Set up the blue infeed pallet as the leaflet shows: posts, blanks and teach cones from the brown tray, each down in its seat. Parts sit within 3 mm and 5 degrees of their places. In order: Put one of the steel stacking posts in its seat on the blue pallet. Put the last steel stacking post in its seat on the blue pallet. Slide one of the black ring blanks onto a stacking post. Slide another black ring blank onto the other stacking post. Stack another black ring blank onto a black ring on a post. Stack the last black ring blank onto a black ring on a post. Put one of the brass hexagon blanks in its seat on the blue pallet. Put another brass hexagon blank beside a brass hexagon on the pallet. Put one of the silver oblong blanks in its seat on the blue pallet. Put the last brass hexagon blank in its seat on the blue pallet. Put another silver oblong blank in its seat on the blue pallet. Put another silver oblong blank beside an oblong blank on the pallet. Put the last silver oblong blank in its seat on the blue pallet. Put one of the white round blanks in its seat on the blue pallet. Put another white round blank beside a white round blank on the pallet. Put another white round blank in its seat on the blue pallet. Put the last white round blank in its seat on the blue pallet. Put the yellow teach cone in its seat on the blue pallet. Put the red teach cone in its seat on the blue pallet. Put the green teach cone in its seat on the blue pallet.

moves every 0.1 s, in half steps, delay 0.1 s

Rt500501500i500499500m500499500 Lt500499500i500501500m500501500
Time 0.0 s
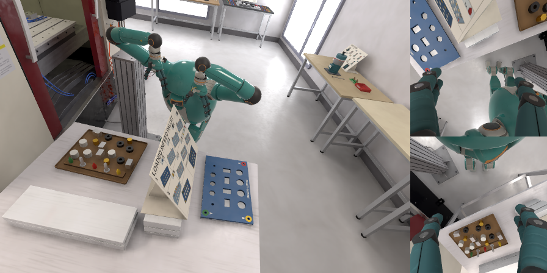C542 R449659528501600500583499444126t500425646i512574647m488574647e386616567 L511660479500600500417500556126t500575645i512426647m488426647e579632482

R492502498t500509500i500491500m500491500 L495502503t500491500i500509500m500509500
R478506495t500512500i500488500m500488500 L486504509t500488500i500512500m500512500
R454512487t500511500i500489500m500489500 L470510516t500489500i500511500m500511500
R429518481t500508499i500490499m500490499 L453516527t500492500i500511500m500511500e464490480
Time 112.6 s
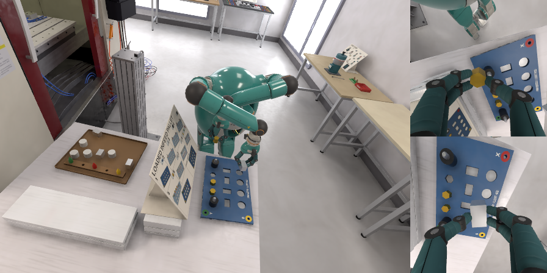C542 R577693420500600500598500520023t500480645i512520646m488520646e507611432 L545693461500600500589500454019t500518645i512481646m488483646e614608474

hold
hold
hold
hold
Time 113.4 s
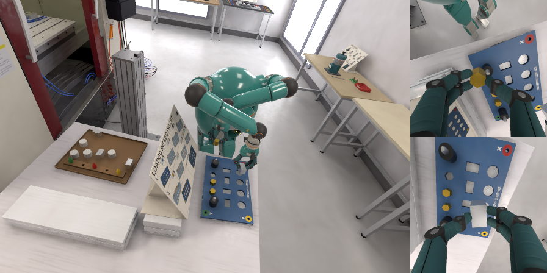C542 R575696415500600500599500516023t500480645i512520646m488520646e506612431 L546696457500600501588500453019t500518645i512481646m488483646e614610473

R465542418500520500500 L506544416501510502500
R463546415500520500500 L507548413498510501500
R465554423499520498500e500536488 L506560423498508501500
R471566436499518498500e504540488 L505572437498506501500
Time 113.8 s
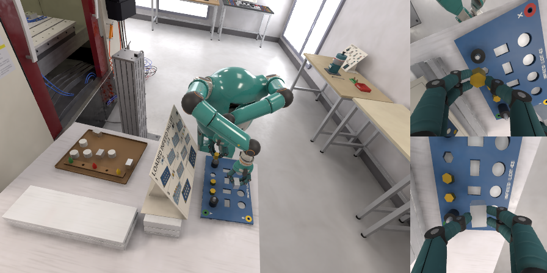C542 R566707396500600500600500500023t500480645i512520646m488520646e504622428 L547708437499600502585502447019t500518645i512481646m488483646e611626468

R482580457500512500500e515546486 L503582460498504501500
R492586479 L500582481
R497568492 L500564493498502501500
R499544498497500499500 L500540500
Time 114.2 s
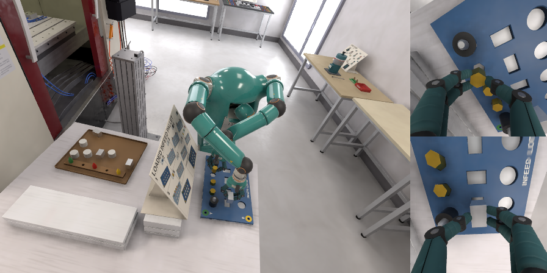C542 R564723389500600501600500494023t500480645i512520646m488520646e506630426 L548723431499600502583502445019t500518645i512481646m488483646e608636466

R498520501 L498518501
hold
L500500500
hold
hold
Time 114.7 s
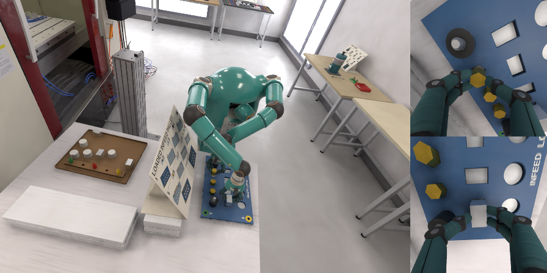C542 R563727389500600500600500494023t500480645i512520646m488520646e507633425 L548727431499600501583502444019t500518645i512481646m488483646e607640466

hold
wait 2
L503498501
hold
hold
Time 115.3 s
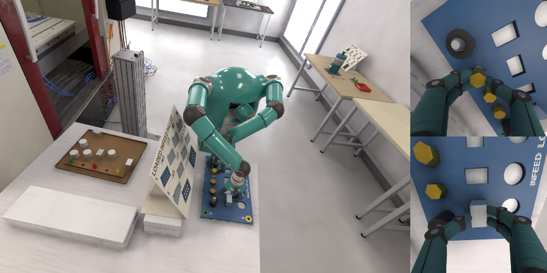C542 R563727390500600500600500494023t500480645i512520646m488520646e507633425 L548727431499600501583502444019t500518645i512481646m488483646e607640466

hold
L500502500501494497500
L500508500501488497500
L500512500499490498500
L500514500
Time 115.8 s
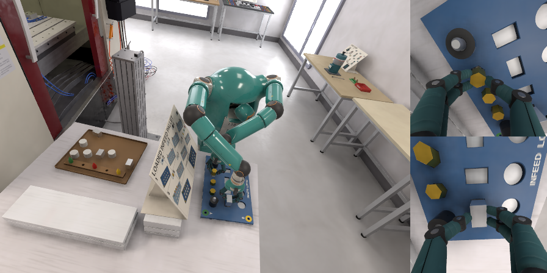C542 R563727389500600500600500494023t500480645i512520646m488520646e507633425 L548727431500600501585501448019t500518645i512481646m488483646e607640466

R499502498502502499500 L498516501
R498506497503504498500 L498518501
R498512497 L501518502t500487496i500515495m500508498
R501514497 L502508499
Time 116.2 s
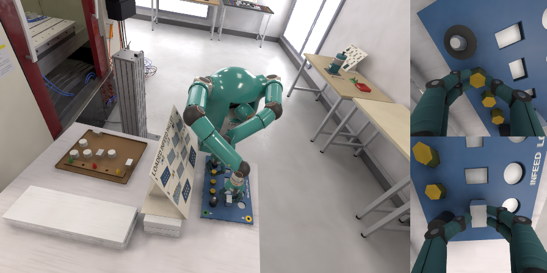C542 R563727389501600501600499493023t500480645i512520646m488520646e507634425 L548731431500600501586500450019t500518645i512480646m488483646e606642467

R502514499
R501516502
R500512500
hold
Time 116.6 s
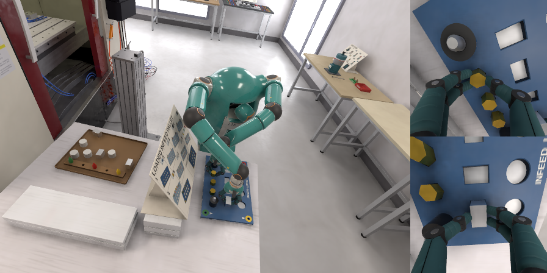C542 R563731389501600501600499492023t500480645i512520646m488520646e507636425 L548731431500600500586500450019t500518645i512480646m488483646e606643467

hold
Rt500507498i500494498m500494498 Lt500493498i500507498m500504499
R499502498t500501500i500500501m500500501 Lt500501500i500501500m500501500
Rt500499500i500502500m500502500 L500500500t500502500i500499500m500498500
R499500498t500497500i500503500m500503500 L502498499t500503500i500497500m500497500
R500484500t500496499i500504499m500503499 L502484499t500503500i500496500m500496500
R500462500t500497500m500503500 L502464499t500505500i500495500m500495500
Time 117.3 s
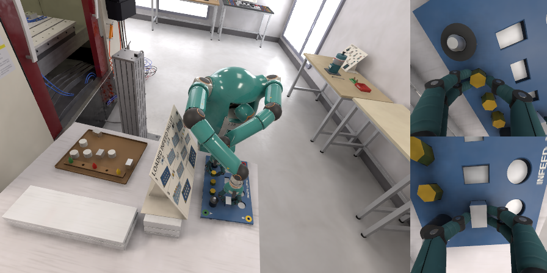C542 R563731389501600501600499492027t500478645i512522647m488522646e507637425 L548731431500600501586500450024t500521646i512478647m488481646e606643466

R501432502498500501500t500497500m500502500e491456508 L501436502m500495500
R500410504498502501500i500501500e489442512 L507416503t500504500m500496500
R502396506498506501500e486438516 L527410505500502500500t500511500i500490500m500489500
R503394512499512503500t500499500m500501500e487442517 L550418508500504500500i500492500
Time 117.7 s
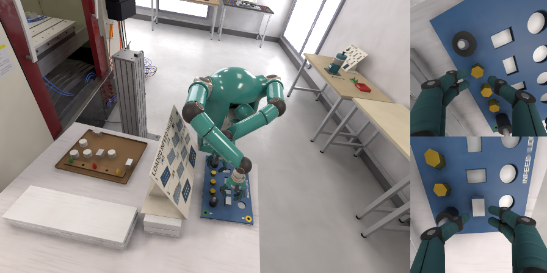C542 R563718389501600500600499492033t500475645i512525646m488525646e505628426 L549719431500600500586500450034t500526646i512474647m488475647e609634466

R506394517501518502500e488444519 L575438514500504500500
R507394522501524502500e490446521 L591458516500504500500
R507392526501526502500e491448523 L599466518502506499500
R506394525500526500500e494446525 L601470517502506499500i500499500
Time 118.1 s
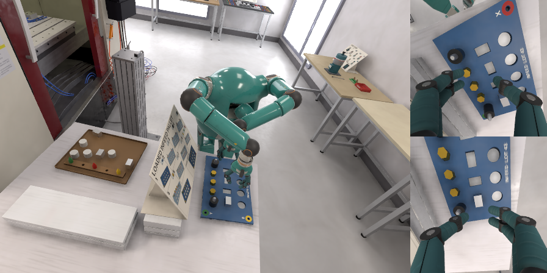C542 R564694393500600500598500479034t500474645i512525646m488525646e502616430 L563705434500600499585500447052t500535646i512466647m488466647e625621468

R507394526500526500500 L602472519502506499500
R507396526501528502500 L600472520502506499500
R508398523501526502500 L596470517502506499500
R507404522500524500500e508458523 L590472514500504500500
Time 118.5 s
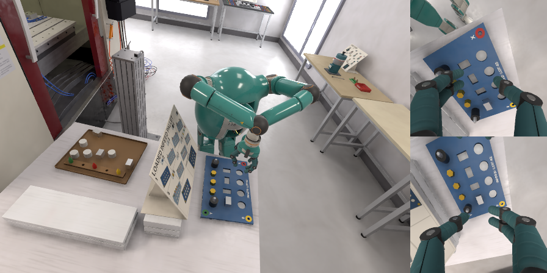C542 R566671398500600499592500460035t500474645i512525646m488526646e501605436 L585698438500600500582500443053t500535646i512466647m488466647e646614473

R505426516500518500500e507464522 L567480512500504500500
R503452512500512500500 L543488508
R500482504 L521496503
R500490500500502500500
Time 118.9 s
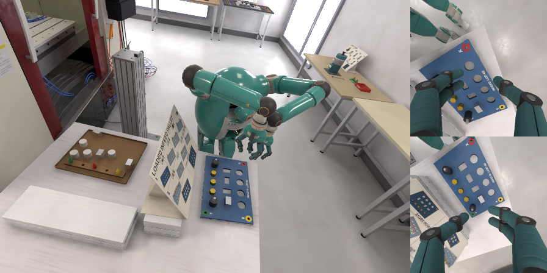C542 R567655402500600499585499447035t500474645i512525646m488526646e502597440 L601694441499600500581500441053t500535646i512466647m488466647e660611480

hold
hold
R500502500
B494498497
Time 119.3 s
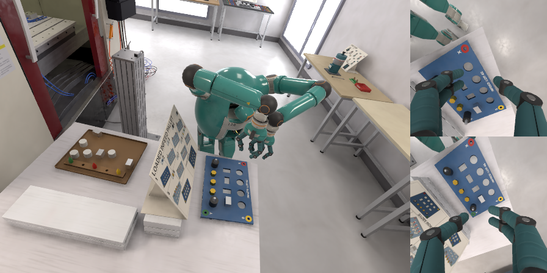C542 R567654402500600499585500447035t500474645i512525646m488526646e502597440 L601694441500600500581500441053t500535646i512466647m488466647e659611480

B485496492
B474493487
B464490482
B455487478
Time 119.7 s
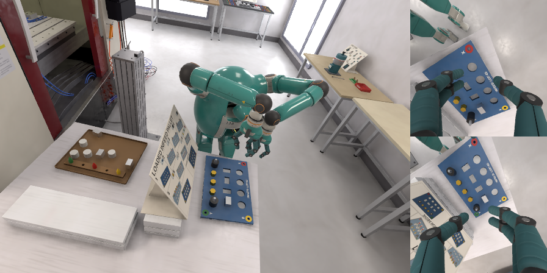C542 R561655406500600500584500445035t500474645i512525646m488526646e497597447 L596694445500600500579501439053t500535646i512466647m488466647e655611483

B448485474
B442484471
B438484469
B436483468
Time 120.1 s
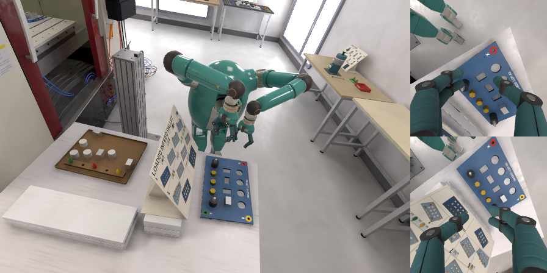C542 R538654426500600500579500439035t500474645i512525646m488526646e477597471 L576694462500600500575500433053t500535646i512466647m488466647e638611495

B436483468
B437484468
B441485470
B446485472
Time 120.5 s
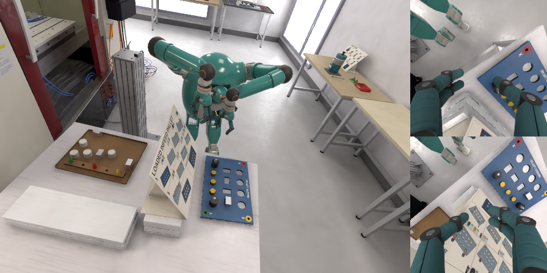C542 R512654454500600499573499432035t500474645i512525646m488526646e455597504 L553694485500600500568500426053t500535646i512466647m488466647e618611512

B453487476
B462490481
B471492485
B482494491
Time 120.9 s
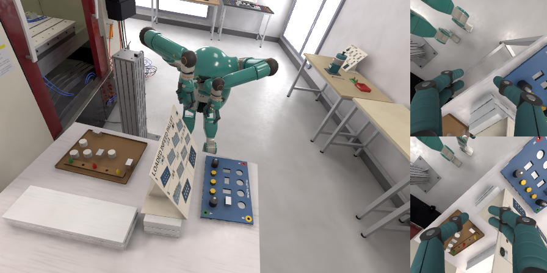C542 R493654477500600499568499426035t500474645i512525646m488526646e441597530 L537693505500600500562500422053t500535646i512466647m488466647e603611526

B493497496
B502497493
B510493483
B518487470
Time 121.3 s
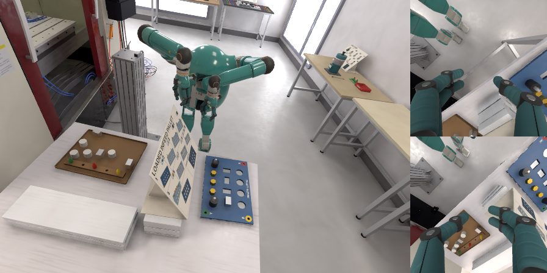C542 R489654482500600499566499425035t500474645i512525646m488526646e437597536 L532693509500600500560500420053t500535646i512466647m488466647e599611529

B524481458
B530475447
L496502498 B535471438
B538468432
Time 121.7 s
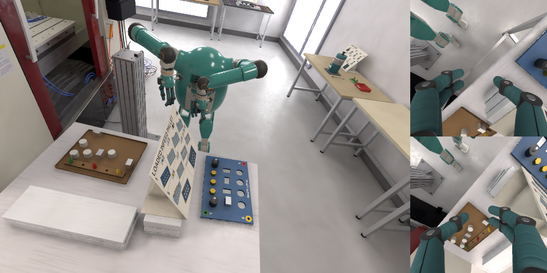C542 R462654476500600499554500416035t500474645i512525646m488526646e416597538 L510694497500600500548500412053t500535646i512466647m488466647e575611503

B540466427
B542465424
B543464423
B541465427
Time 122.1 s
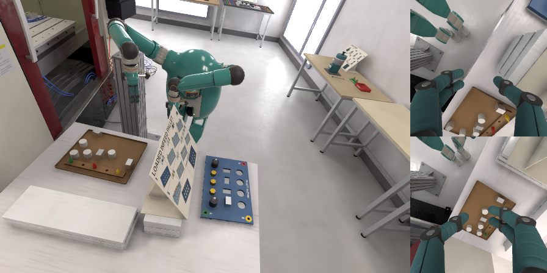C542 R426654474500600499537500407035t500474645i512525646m488526646e395597544 L476694486500600500530500405053t500535646i512466647m488466647e546611483

B538467431
B535471437
B530476446
B524481457
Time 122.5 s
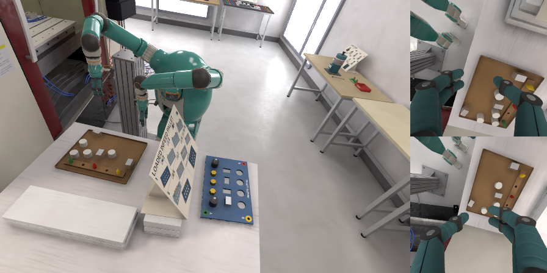C542 R382654482500600499515499401035t500474645i512525646m488526646e367597558 L433694482500600500508500400053t500535646i512466647m488466647e497611462

B518486469
B511492481
hold
hold
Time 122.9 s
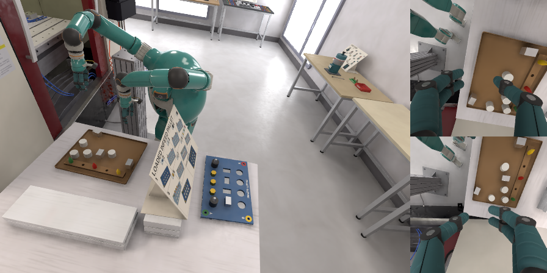C542 R367654488500600500507500400035t500474645i512525646m488526646e360597563 L419694483500600500500500400053t500535646i512466647m488466647e485611459

hold
hold
hold
hold
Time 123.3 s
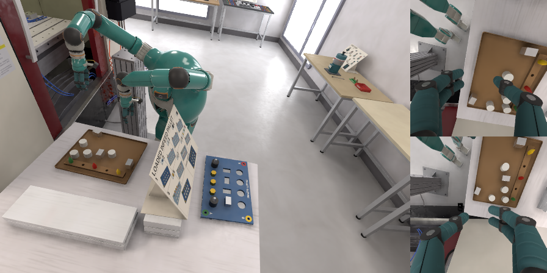C542 R368654488500600500507500400035t500474645i512525646m488526646e360597563 L420694483500600500500500400053t500535646i512466647m488466647e485611459

hold
hold
R500514500500504500500 L493504493
R498534501500508500500 L483510480500502500500
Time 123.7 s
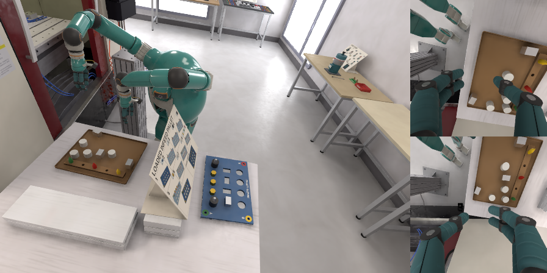C542 R368654488500600500507500400035t500474645i512525646m488526646e360597563 L419694483500600500500500400053t500535646i512466647m488466647e485611459

R499562503500514500500 L468516464
R501580502500520500500 L456522450500504500500
R500596504500524500500e486526492 L448526441500506500500
R500600504500526500500e488526489 L443528437
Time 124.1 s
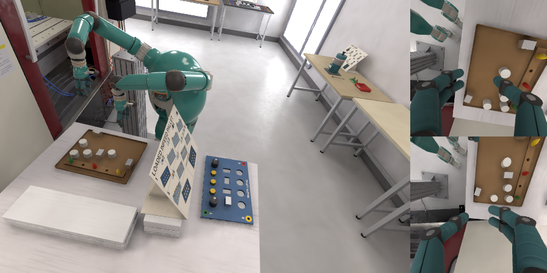C542 R368666488500600500497500400035t500474645i512525646m488526646e358601562 L413697476500600500498500400053t500535646i512466647m488466647e481616458

R500600504499526498500e490526485 L442528435498504501500
R500602504499526498500e489530483 L442530435498506501500
R499598503500524500500e491532482 L441526433499506503500
R502600503500524500500e492536477 L443532437499504503500
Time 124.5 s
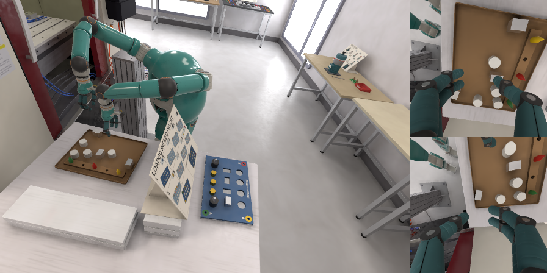C542 R368691489500600500475500403035t500474645i512525646m488526646e355609558 L399703460501600501493501400053t500535646i512466647m488466647e470629461

R501600502500520500500e494538475 L449544442498504501500
R499602503500516500500e495542473 L457562454498504501500
R498594501498512501500e497542473 L469568470
R501588502e497544473 L486572485
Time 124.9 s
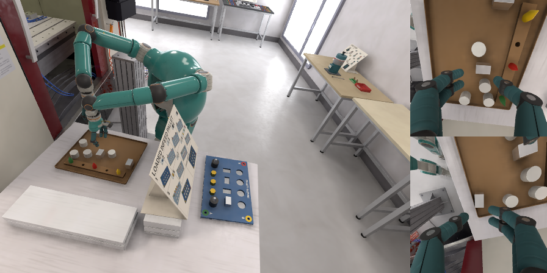C542 R368710489500600501463500407035t500474645i512525646m488526646e354615554 L390712449500600501491501400053t500535646i512466647m488466647e461640467

R502566499e499534479 L494556494
R500544500499500498500e499524487 L499538498
R500518500e500510496 L499514498
R501506502500500500500
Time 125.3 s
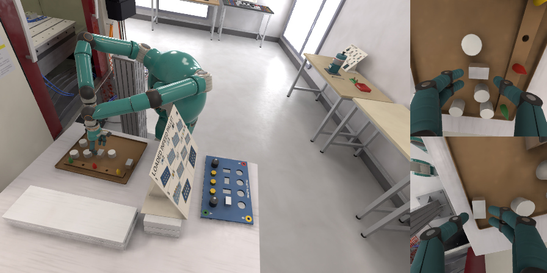C542 R368725489500600500461500408035t500474645i512525646m488526646e354623549 L388724447500600501491501400053t500535646i512466647m488466647e457649471

R500500500
hold
hold
L500500500
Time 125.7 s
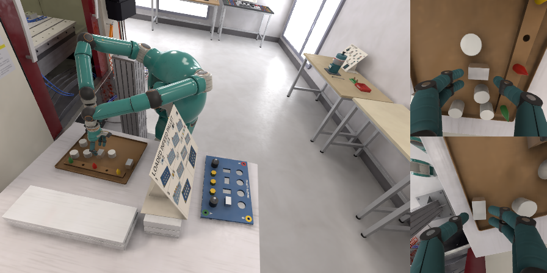C542 R368726489500600500461500408035t500474645i512525646m488526646e354623549 L388725447500600500491500400053t500535646i512466647m488466647e457650471

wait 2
R501512497 L500514500
R501524497500498500500t500503500i500497500m500496500 L500528500t500496500i500504500m500504500
R501530497t500504500i500496500m500491500 L500536500t500495500i500510500m500510500
R499524498t500504500i500496500m500496500 L502530499t500495500i500505500m500505500
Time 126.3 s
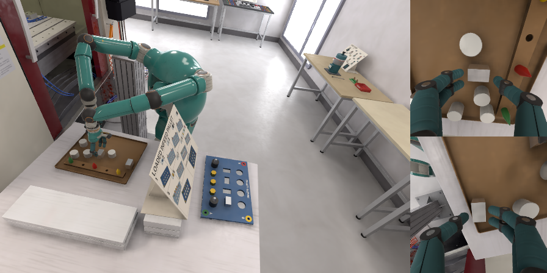C542 R368728489500600500461500408034t500474645i512525646m488525646e354625548 L388728448500600500491500400052t500535646i512466647m488466647e456652472

R500516500t500504500i500496500m500496500 L500518500t500495500i500505500m500505500
Rt500499500i500496500m500501500 Lt500499500i500501500m500501500
R500500500t500499500i500496500 Lt500493498i500506499m500506499
Rt500503499i500499499m500497499 Lt500486496i500511497m500511497
